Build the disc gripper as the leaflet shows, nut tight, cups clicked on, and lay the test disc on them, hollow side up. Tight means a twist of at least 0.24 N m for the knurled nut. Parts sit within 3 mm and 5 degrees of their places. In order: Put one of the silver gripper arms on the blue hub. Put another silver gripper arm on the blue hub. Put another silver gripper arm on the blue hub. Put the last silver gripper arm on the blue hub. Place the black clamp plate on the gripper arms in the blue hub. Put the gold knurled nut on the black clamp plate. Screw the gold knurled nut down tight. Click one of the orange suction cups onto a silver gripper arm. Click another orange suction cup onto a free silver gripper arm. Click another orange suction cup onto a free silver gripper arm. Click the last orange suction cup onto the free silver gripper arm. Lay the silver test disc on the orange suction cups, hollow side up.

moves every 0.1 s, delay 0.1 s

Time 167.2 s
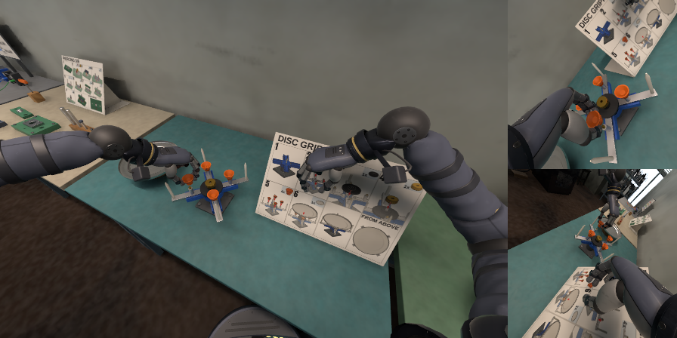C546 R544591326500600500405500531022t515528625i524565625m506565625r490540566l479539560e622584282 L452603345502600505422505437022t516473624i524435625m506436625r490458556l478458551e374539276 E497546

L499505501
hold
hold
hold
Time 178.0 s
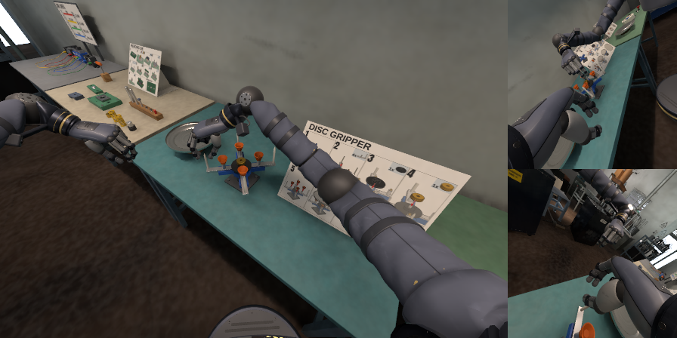C546 R465592360476597498403475494022t515528625i524565625m506565625r490540566l479539560e554581315 L403592355524597501403524493022t515472624i523435626m506434626r490460566l479461559e376547280 E497546

B499500555
R498501501 B500500562
B500500568
L500500500 B500500572
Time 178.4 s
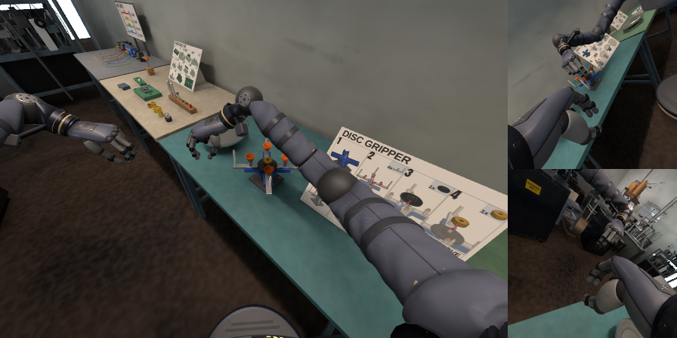C546 R464591360476597498403476493022t515528625i524565625m506565625r490540566l479539560e556581316 L403591356524597501403524493022t515472624i523435626m506434626r490460566l479461559e377547283 E497546

B500500575
B500500577
L500499499 B500500576
B500500572
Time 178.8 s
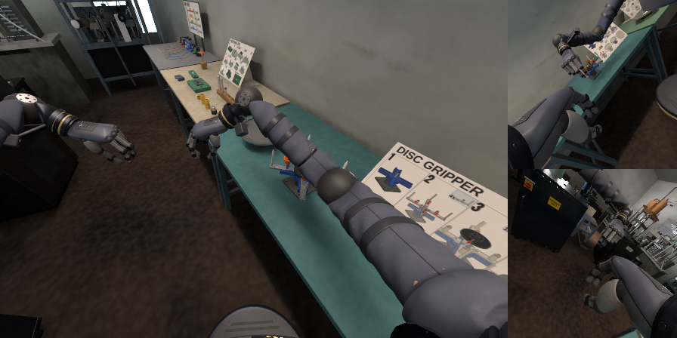C546 R464591360476597498403476493022t515528625i524565625m506565625r490540566l479539560e556581316 L403591356524597502403524493022t515472624i523435626m506434626r490460566l479461559e378547284 E497546

B500500567
B500500561
B500500552
L502500500 B500500542
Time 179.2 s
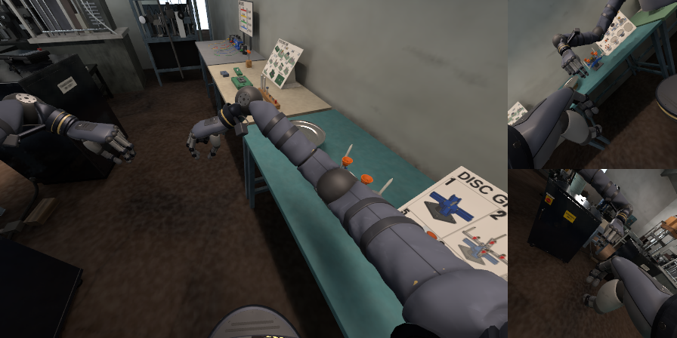C546 R464591360476597498403476493022t515528625i524565625m506565625r490540566l479539560e555581317 L403591355524597502403524493022t515472624i523435626m506434626r490460566l479461559e377547282 E497546

R502500500 L502500501 B500500532
L502500501 B500500521
R502500501
R502500501 L503499501 B505500501
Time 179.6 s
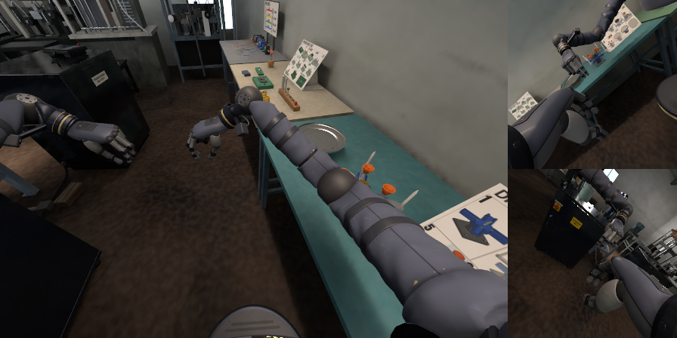C546 R465591360476597498403476493022t515528625i524565625m506565625r490540566l479539560e554581318 L403591356524597502403524493022t515472624i523435626m506434626r490460566l479461559e376547280 E497546

B514500499
B524500500
R500502504 L499503504 B534500500
B543500500
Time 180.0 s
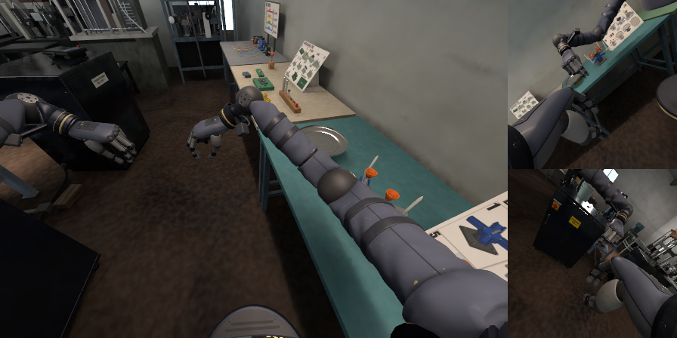C546 R465591360476597499403476493022t515528625i524565625m506565625r490540566l479539560e554581318 L403591356524597502403524493022t515472624i523435626m506434626r490460566l479461559e376547281 E497546

B551500500
B557500500
B561500500
B563500501
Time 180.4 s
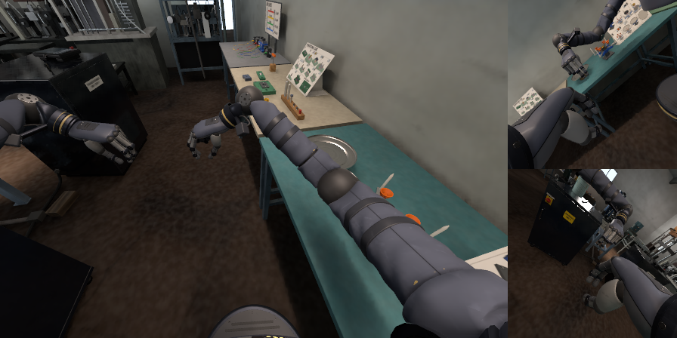C546 R465591360476597499403476493022t515528625i524565625m506565625r490540566l479539560e554581318 L403591356524597502403524493022t515472624i523435626m506434626r490460566l479461559e376547280 E497546

B565500501
B564500501
B561500500
B556500500
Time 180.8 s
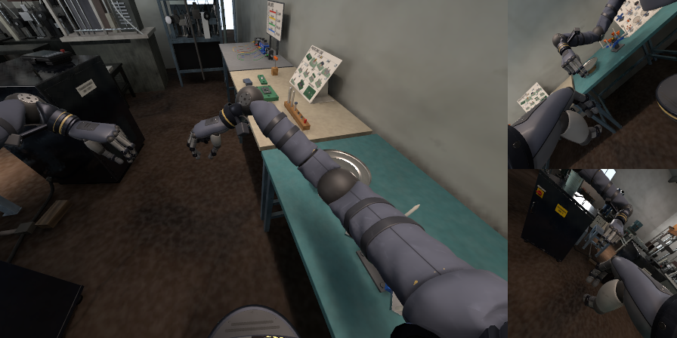C546 R465591360476597498403476493022t515528625i524565625m506565625r490540566l479539560e554581317 L403591356524597501403524493022t515472624i523435626m506434626r490460566l479461559e376547280 E497546

B550500500
B543500501
B534500501
B524500500
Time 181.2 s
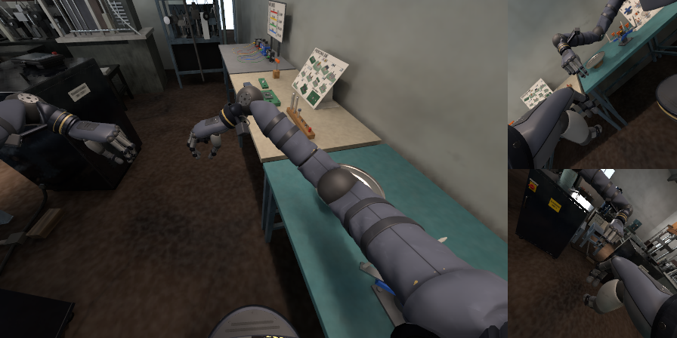C546 R465591360476597498403476493022t515528625i524565625m506565625r490540566l479539560e554581315 L403591356524597501403524493022t515472624i523435626m506434626r490460566l479461559e376547278 E497546

B514500500
B505500499
B500500493
B499500484
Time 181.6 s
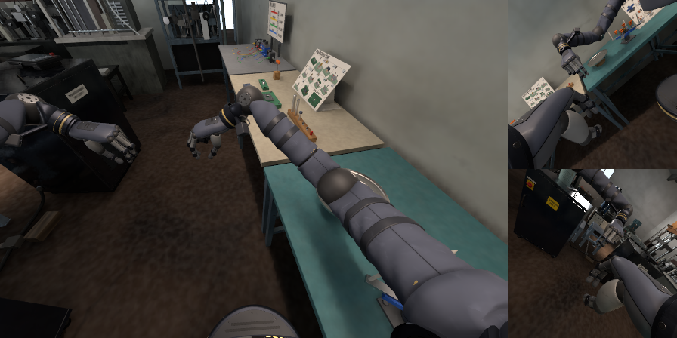C546 R465591360476597498403476493022t515528625i524565625m506565625r490540566l479539560e554581318 L403591356524597501403524493022t515472624i523435626m506434626r490460566l479461559e376547280 E497546

B500500474
R502501502 L502500502 B500500466
B500500458
R502500500 L502499501 B500500450
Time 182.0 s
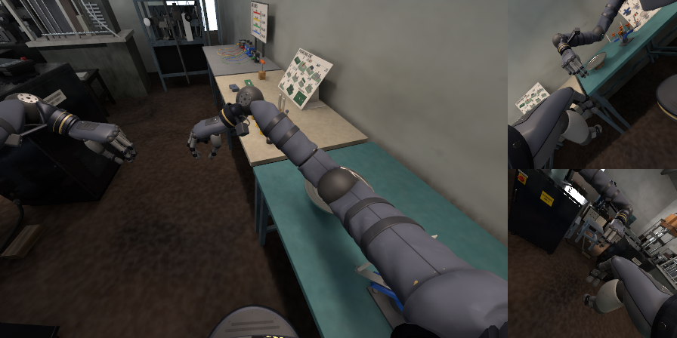C546 R465591360476597498403476493022t515528625i524565625m506565625r490540566l479539560e554581317 L404591356524597501403524493022t515472624i523435626m506434626r490460566l479461559e376547280 E497546

B500500443
B500500437
B500500432
R501500500 L501500500 B500500427
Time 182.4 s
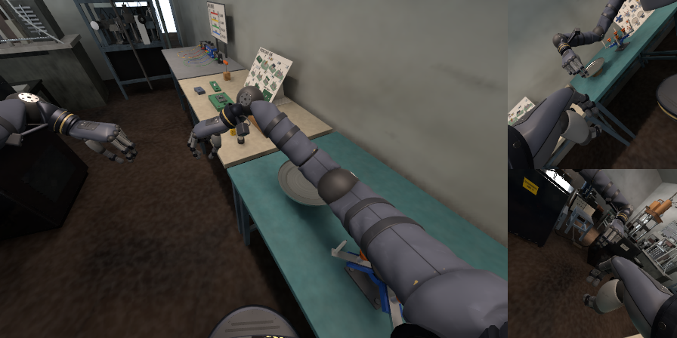C546 R465591360476597498403476493022t515528625i524565625m506565625r490540566l479539560e554581318 L404591356524597502403524493022t515472624i523435626m506434626r490460566l479461559e376547280 E497546

L501500500 B500500424
B500500422
R501499500 B500500420
B500500419
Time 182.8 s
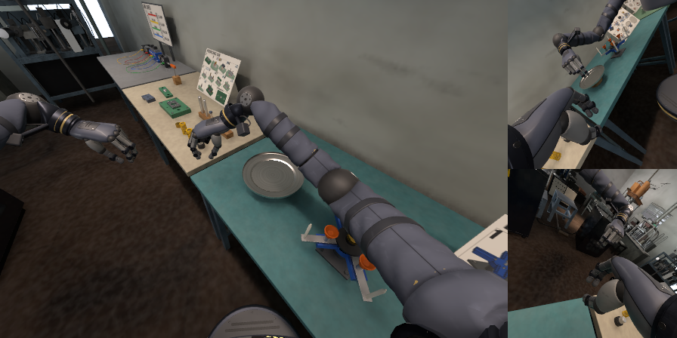C546 R465591360476597498403476493022t515528625i524565625m506565625r490540566l479539560e554581318 L404591356524597501403524493022t515472624i523435626m506434626r490460566l479461559e376547280 E497546

B500500420
B500500423
B500500426
B500500429
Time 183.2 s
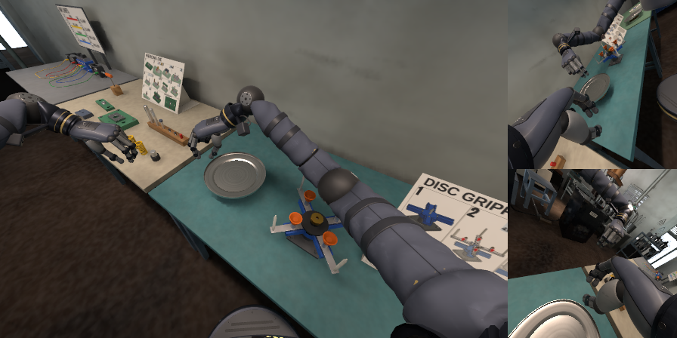C546 R465591360476597498403476493022t515528625i524565625m506565625r490540566l479539560e551581319 L404591356524597501403524493022t515472624i523435626m506434626r490460566l479461559e374547277 E497546

B500500434
B500500440
B500500446
R499500499 B500500453
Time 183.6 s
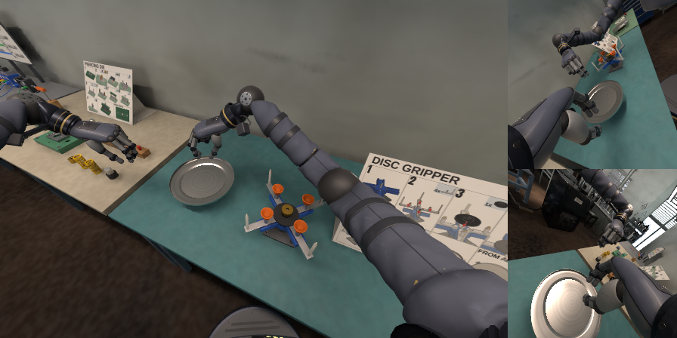C546 R465591360476597498403476493022t515528625i524565625m506565625r490540566l479539560e554581318 L404591356524597501403524493022t515472624i523435626m506434626r490460566l479461559e376547280 E497546

B500500462
L499500499 B500500471
B500500479
R499499499 L499500498 B500500488
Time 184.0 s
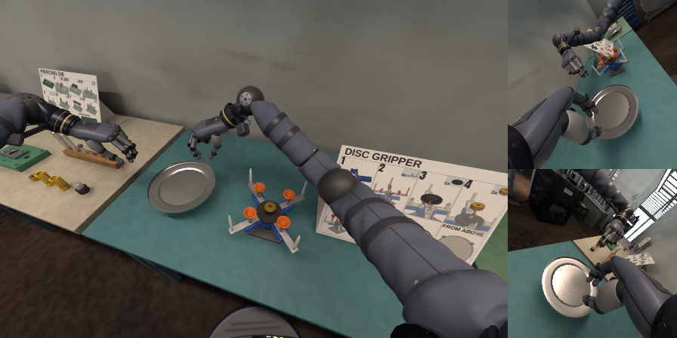C546 R465591360476597498403476493022t515528625i524565625m506565625r490540566l479539560e554581318 L404591356524597501403524493022t515472624i523435626m506434626r490460566l479461559e376547280 E497546

R498499499 L498500498
hold
hold
hold
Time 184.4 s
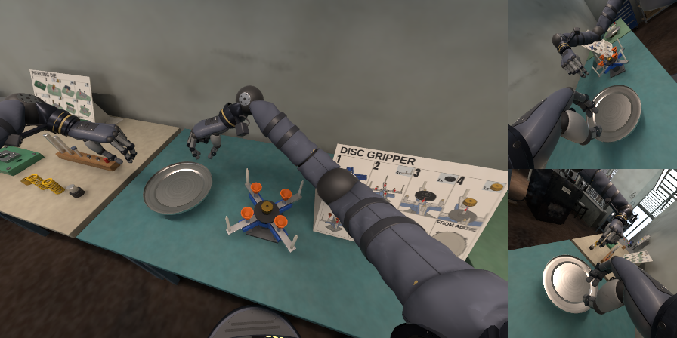C546 R465591360476597498403476493022t515528625i524565625m506565625r490540566l479539560e554581318 L403591356524597502403524493022t515472624i523435626m506434626r490460566l479461559e376547280 E497546

hold
hold
Re506493503
Re514485506
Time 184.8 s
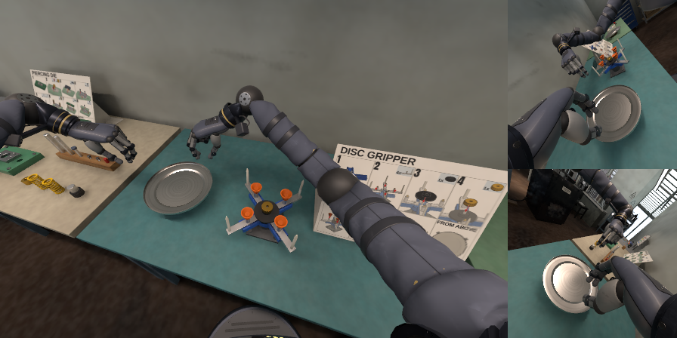C546 R465591360476597498403476493022t515528625i524565625m506565625r490540566l479539560e555580318 L403591356524597502403524493022t515472624i523435626m506434626r490460566l479461559e376547280 E497546

Re515480508
Re515478507
Re514477506
R500500499e513477505
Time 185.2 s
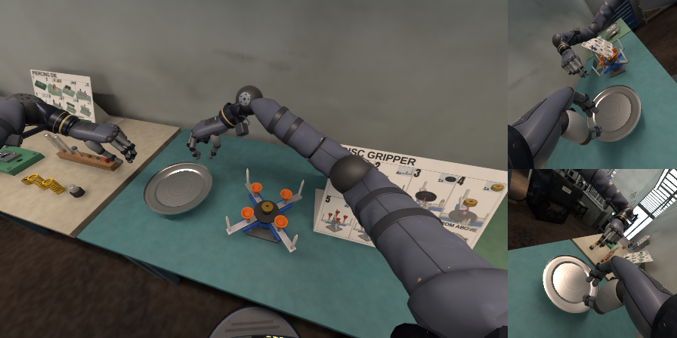C546 R465591360476597499403476493022t515528625i524565625m506565625r490540566l479539560e560573320 L403591356524597502403524493022t515472624i523435626m506434626r490460566l479461559e376547280 E497546

Re510476505
Re508476504
Re505480503
hold
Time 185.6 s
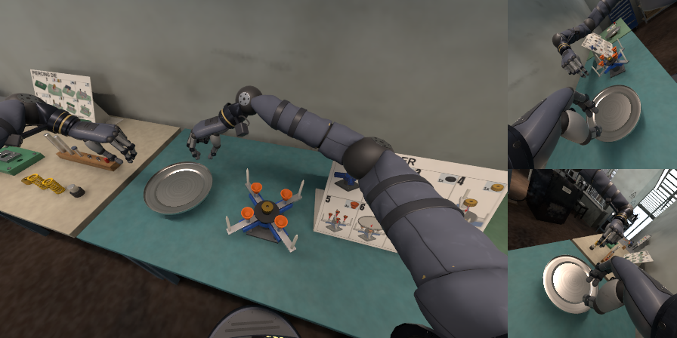C546 R465591360476597499403476493022t515528625i524565625m506565625r490540566l479539560e564562322 L403591356524597502403524493022t515472624i523435626m506434626r490460566l479461559e376547280 E497546

hold
hold
R501505500 L500505500
R501511500 L501510500
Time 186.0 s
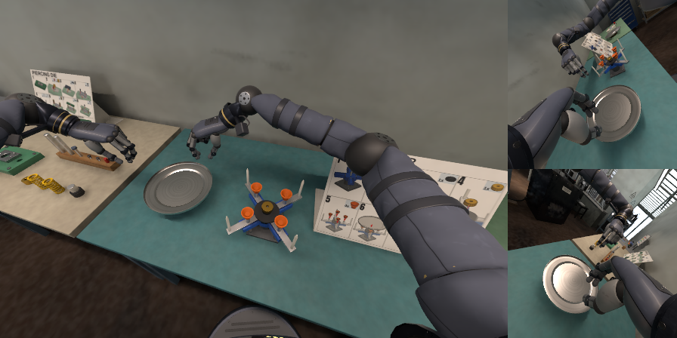C546 R465592360476597498403476493022t515528625i524565625m506565625r490540566l479539560e565560323 L403592356524597502403524493022t515472624i523435626m506434626r490460566l479461559e376547280 E497546

R501518501 L502518501
R502524501 L502524502500501500500
R502531501500501500500 L501531502
R501535501e501515497 L501535501
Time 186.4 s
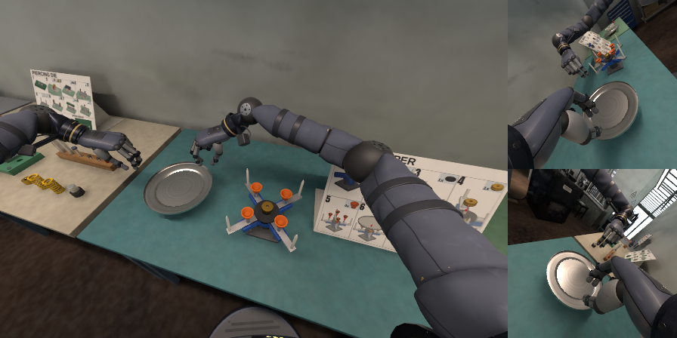C546 R465602360476597499403476494022t515528625i524565625m506565625r490540566l479539560e565567322 L404602356524597501403524494022t515472624i523435626m506434626r490460566l479461559e377552282 E497546

R501538500 L501537500
R500537499 L501537500e504520505
R500533500 L500533500e504521502
R500527500 L500527499
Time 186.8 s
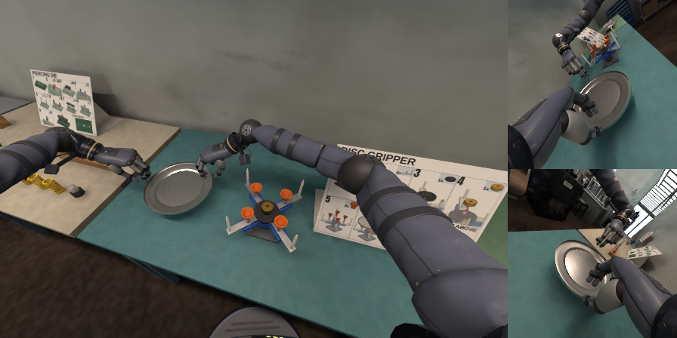C546 R465617360476597498403476494022t515528625i524565625m506565625r490540566l479539560e565573320 L404617357524597501403524494022t515472624i523435626m506434626r490460566l479461559e378558283 E497546

R500520500 L500519499
R500512500 L500512500
R501506500 L500507500
R500503499 L500504500
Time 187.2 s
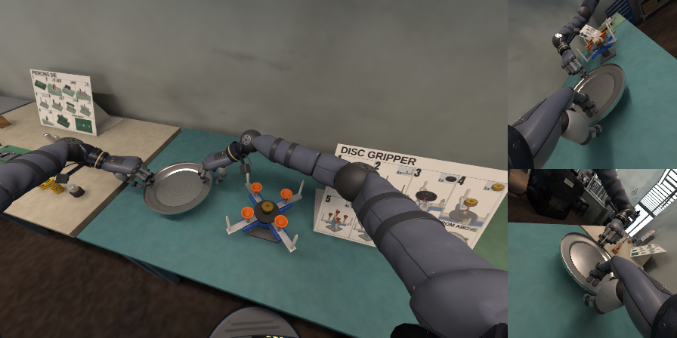C546 R466624361476597499403476494022t515528625i524565625m506565625r490540566l479539560e564578319 L404624357524597501403524494022t515472624i523435626m506434626r490460566l479461559e379563284 E497546

R500502499
hold
R500500500
Rt500506500i500496500m500495500 Lt500494500i500505500m500505500
hold
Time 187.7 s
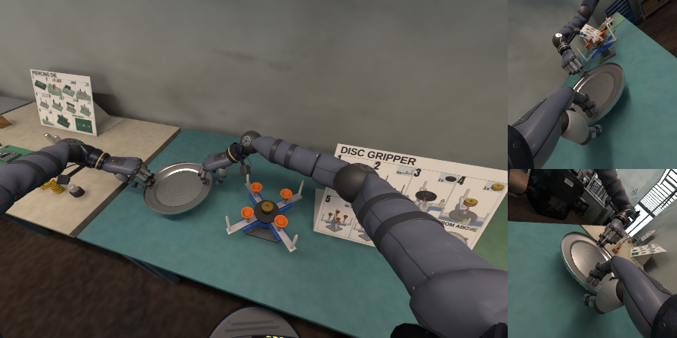C546 R465625361476597499403476494020t515529625i524564625m506565625r490540566l479539560e563578319 L404625357524597501403524494020t515471625i523436626m506435626r490460566l479461559e380563284 E497546

Rt500506500i500496500m500495500 Lt500494500i500506500m500506500
Rt500505500i500496500m500494500 Lt500495500i500506500m500506500
Rt500505500i500496500 Lt500495500i500506500m500506500
Rt500505500i500495500m500494500 Lt500495500i500506500m500506500
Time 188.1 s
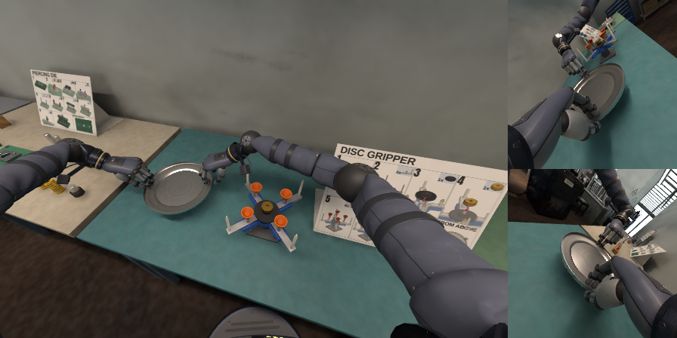C546 R465624361475597499403475494009t515536625i524560625m506560626r490540566l479539560e563578319 L404624357524597502403524494008t515464625i524443626m506440626r490460566l479461559e379563285 E497546

Rt500505500i500495500m500494499 Lt500495500i500506500m500507499
Rt500505500i500495500m500493499 Lt500500499m500507499
Rt500501499i500495500m500494499 Lt500497499i500503499m500503499
Rt500505498i500499499m500498499l500500499 Lt501492498i499504498m499502499r500500499
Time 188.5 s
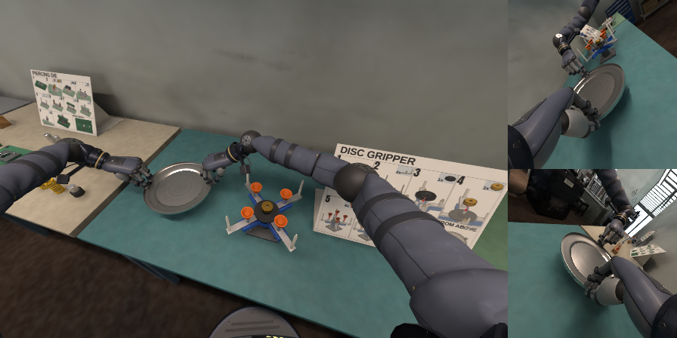C546 R465624361475597499403475494000t515539625i524554626m507554626r490540566l479539560e563578319 L404624357524597502403524494001t515462625i524448626m507446626r490460566l479461559e379563285 E497546

Rt501509497i499498499m499497498r500500498l500500498 Lt501487496i499505497m499503498r500500497l501500498
Rt501514496i499497498m499496497r500500497l501500497 Lt501486495i498507497m499504498
R501502501i499496498r500500497 L500502500t501488496r500500497l501499497
R500500501m500495498r500500497l501501497 L501500500r500500497
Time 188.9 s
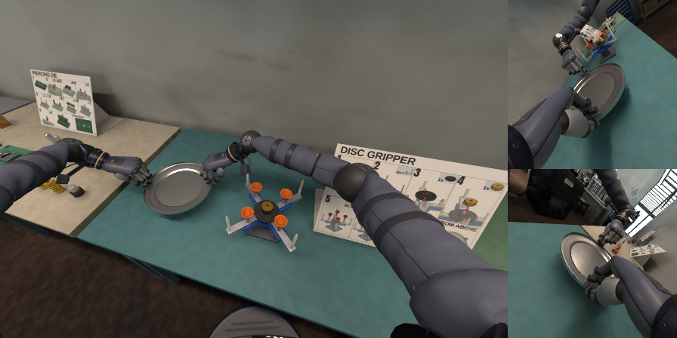C546 R465624361476597499403476494000t515542624i524554625m506555625r490540563l479539557e563578319 L404624357524597502403524494000t515459624i524447626m506447625r490460563l479461557e379563285 E497546

R499496500t501511496r500500497 L501497500r500500497l500500498
R499491500r500500497l500500498 L501491500i498508497r500500497l500500498
R500486500r500500497l500500498 L501485500
R500482499 L501482499t501488496m500502499r500499497l500499498
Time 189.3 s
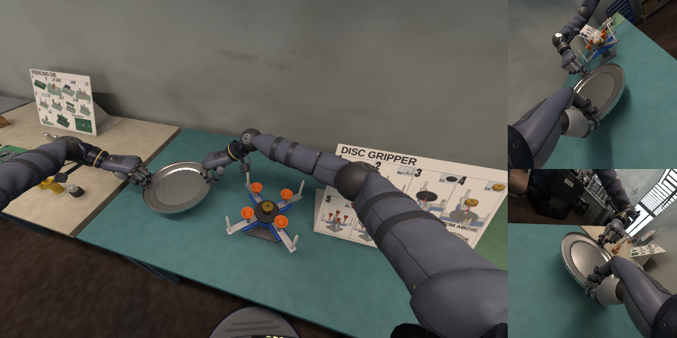C546 R466622360476597499403476494000t515542624i524554625m507554625r490540560l479540555e564577319 L404622356524597501403524493000t515460624i524448626m506447625r490460560l479460554e379562283 E497546

R500484499m499494497r500501498l500501498 L501484499
R500490500 L501490500r500499498l500499498
R500496500
Rr499501498l500501499 L500499500
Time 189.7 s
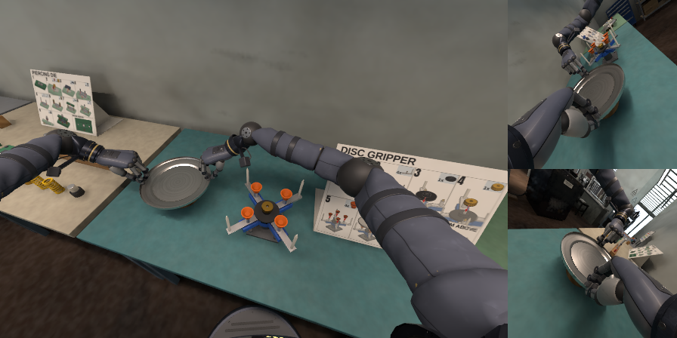C546 R466617360476597499403476494000t515541625i524554625m506554625r490541558l479541552e565574320 L404617356524597501403524494000t515460624i524448626m506447625r490459557l478459552e378560282 E497546

Li498508497r500499499l500499499
L501499500
Rr500502499l500500499
R500499500 Lm500501500r499498499
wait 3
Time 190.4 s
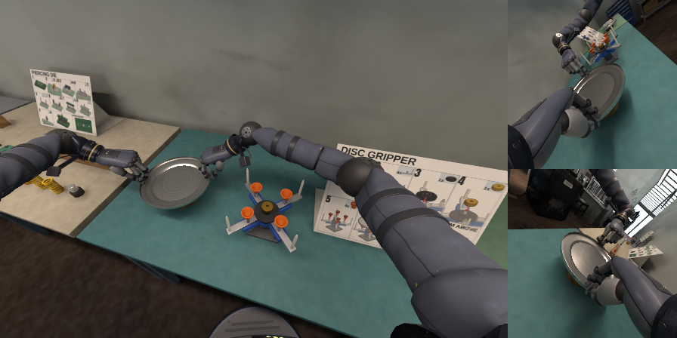C546 R466617360476597499403476494000t515541624i524554625m506554625r490543556l478542551e565574320 L404617357524597501403524493000t515460624i524448626m506447625r490457556l478458551e378560283 E497546

R501494499 L502494499
R503488498e505491502 L504487498
R509481496e513487502 L509480496
R515476492 L515476493500501500500
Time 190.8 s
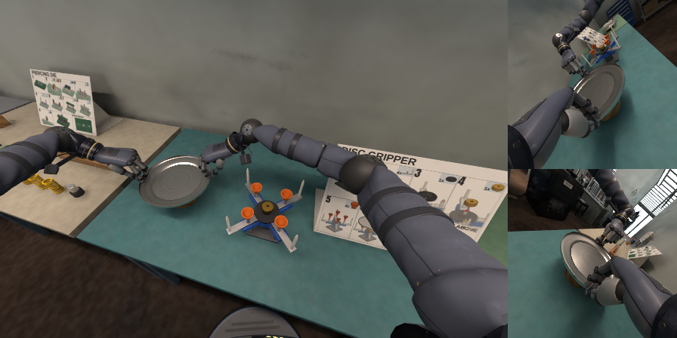C546 R467613360476597499403476494000t515541624i524554625m506554625r490543556l478541551e566573320 L405613356524597501403524493000t515460625i524448626m506447625r490457556l478458551e378559282 E497546

R524474488500501500500 L524474490500502500500
R531474485500502500500 L531473489
R536476484500502500500 L535476488501502500500e494488492
R537479483500502500500 L537479487501503500500
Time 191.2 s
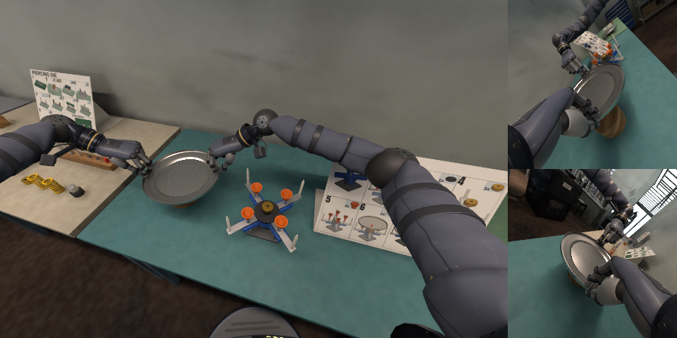C546 R478603355476597500403476496000t515541624i524554625m506554625r490543556l478541551e578567319 L416603352524597501403524495000t515460625i524448626m506447625r490457556l478458551e374555277 E497546

R538482482500502500500e540490487 L538482487500503500500i497509496
R539484481500502500500e541488484 L538484488500503499500
R539486481499503500500 L539486488500503499500
R540487481499503500500 L539487487500503500500
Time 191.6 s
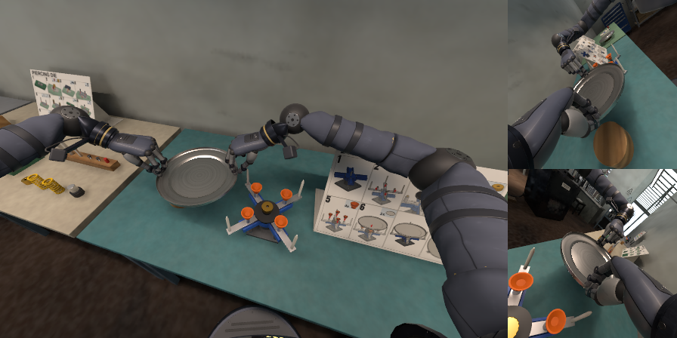C546 R494595347476597501403476499000t515541624i524554625m506554625r490543556l478541551e596563313 L433595346524597501403524500000t515460625i524448626m506447625r490457556l478458551e373551275 E497546

R540488481500503500500 L540488487500503500500
R541490480500503500500 L540490487500503499500e505494508
R541492480500503500500 L540491487500503499500
R541493481499503500500 L541492487500503500500
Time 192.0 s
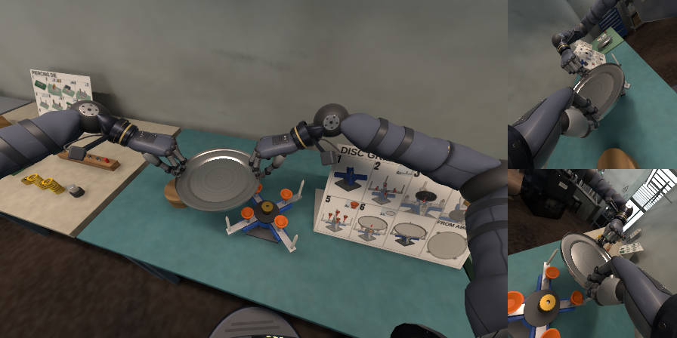C546 R514590337476597503403476505000t515541624i524554625m506554625r490543556l478541551e617560298 L453590340524597499403524505000t515460625i524448625m506447625r490457556l478458551e375549279 E497546

R541495481499503500500 L541494488501503500500
R541497481500502500500 L541496487501503499500
R541499481500502500500e528492460 L541499486500503499500e510495517
R540502482500502500500 L540502487e514493518
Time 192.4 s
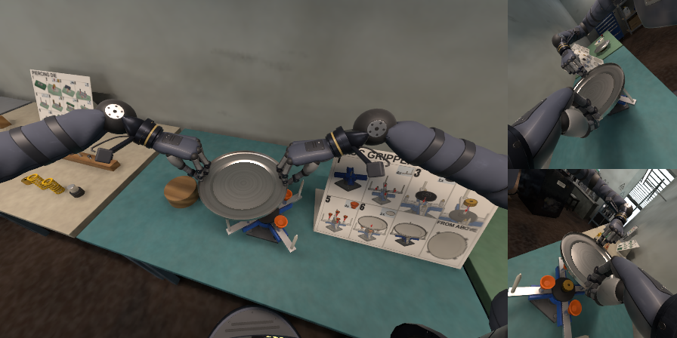C546 R529589330476597504403475508000t515541624i524554625m506554625r490543556l478541551e627559286 L468589334524597499403524509000t515460625i524448625m506447625r490457556l478458551e378548284 E497546

R535506485499502500500 L535506489500502500500
R528510488 L528510491
R517511493 L517511494
R508511497500500499500 L508511497
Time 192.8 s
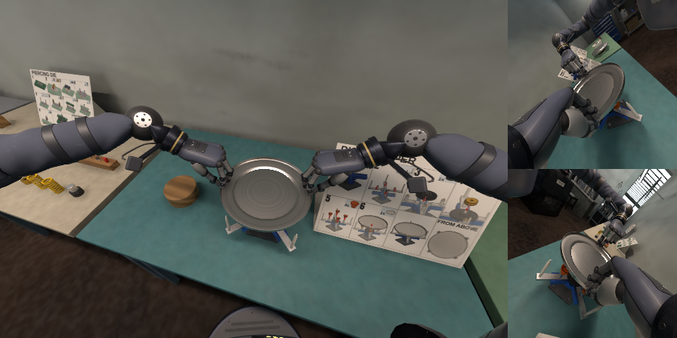C546 R543591323475597504404475510000t515541624i524554625m506554625r490543556l478541551e635556270 L482591330523597498403524511000t515460625i524448625m506447625r490457556l478458551e383546291 E497546

R502508499 L502507499
R500505500 L500504499
hold
L500500500
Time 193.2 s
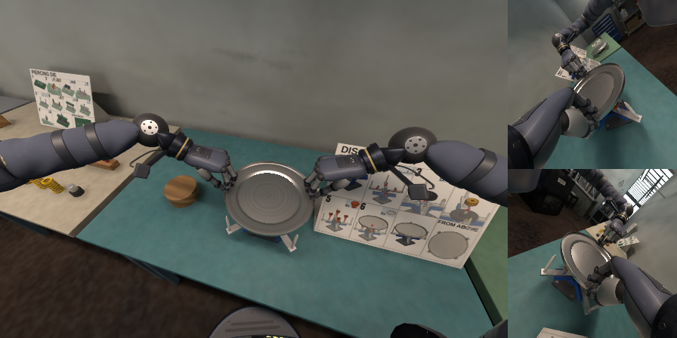C546 R545594323476597504403476510000t515541624i524554625m506554625r490543556l478541551e637557267 L484594329524597498403524511000t515460625i524448625m506447625r490457556l478458551e385548292 E497546

hold
Lt501487495
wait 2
R500503500 L500503500501501500500
R500507500501500500500 L500507500
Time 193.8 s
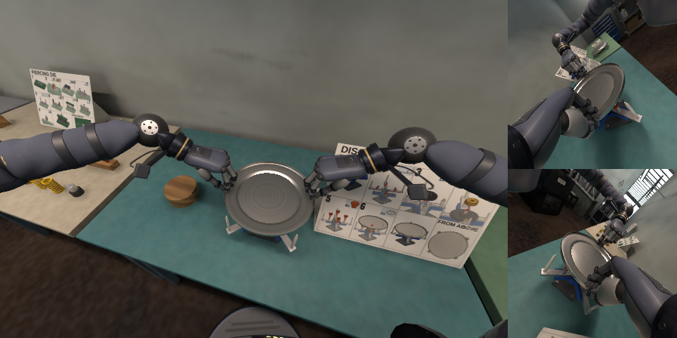C546 R544595323476597504403476510000t515541624i524554625m506554625r490543556l478541551e636557267 L483595330524597499404524511000t515460624i524448626m506447625r490457556l478458551e384548292 E497546

R500508500 L500508500
R500508500 L500508500
R500509500 L500509500
R500510499 L500510499
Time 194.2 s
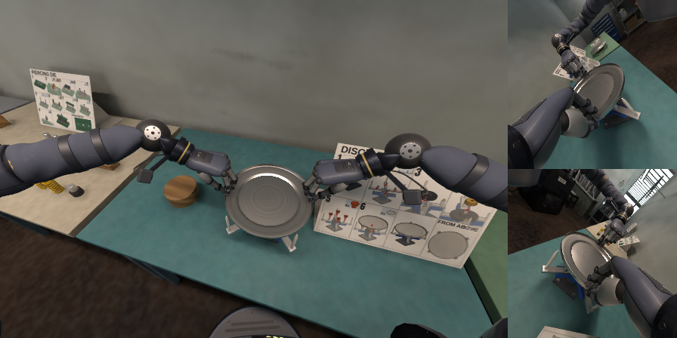C546 R545599323476597505403476510000t515541624i524554625m506554625r490543556l478541551e636558267 L483599330524597499404524512000t515460624i524448626m506447625r490457556l478458551e385550292 E497546

R500508499e500499499 L500509499
R500506500e501497499 L500507499
R500505500 L500504500
R500503500 L500503500
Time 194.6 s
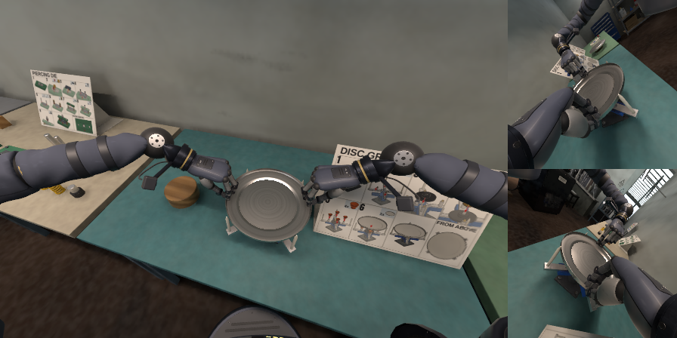C546 R545603323476597505403476510000t515541624i524554625m506554625r490543556l478541551e636558267 L483603330524597499404524512000t515460624i524447626m506447625r490457556l478458551e385552292 E497546

R500501500 L500501500
R500501499 L500501499
hold
hold
